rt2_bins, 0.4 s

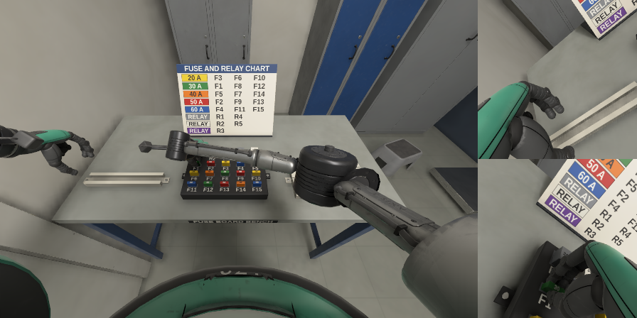R 485 162 57, 0 0 -100, 100 -3 0, 3, tips 14 37 124, 23 54 125, 4 55 124, -10 43 56, -22 42 51. L 385 447 183, 0 0 -100, -100 1 0, 47, tips 15 -15 124, 24 -78 126, 7 -78 125, -10 -40 66, -22 -39 60. Base. Head 0 49. Camera 90 1 554, 64 0 -77, 0 -100 0

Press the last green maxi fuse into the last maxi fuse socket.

0 128 128 129 128 128 128 255 124 103 139 130 141 134 127 139 134 128 128 128 128 128 128 128 128 128 128 128 128 129 128 128 128 128 128 128 128 128 128 128 128 128 128 128 128 128 128 128 128 128
